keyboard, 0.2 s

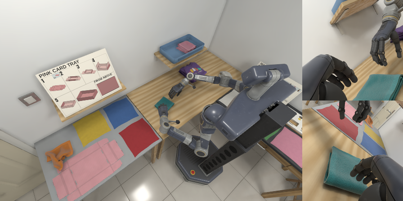R 251 1160 880, -22 97 -13, -79 -26 -55, 66, tips 15 6 124, 21 88 125, 4 87 125, -13 88 122, -28 90 109. L 144 1103 690, 10 81 58, 10 57 -81, 35, tips 15 -22 124, 21 -72 126, 4 -72 125, -13 -72 122, -28 -75 109. Base. Camera 1225, 2 81 58, 100 -2 0

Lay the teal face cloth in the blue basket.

R> a27 f5 s13 i1 q6 z3 ring 0 1 0 little 0 1 -1
